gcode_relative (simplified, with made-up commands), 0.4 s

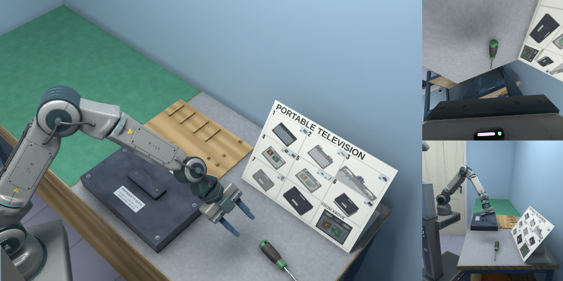R -62 -623 165, -45 -52 -72, 45 -83 32, 52. Base. Camera -691 -348 1286, 63 -19 -75, -29 -96 -1

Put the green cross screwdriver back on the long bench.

M2
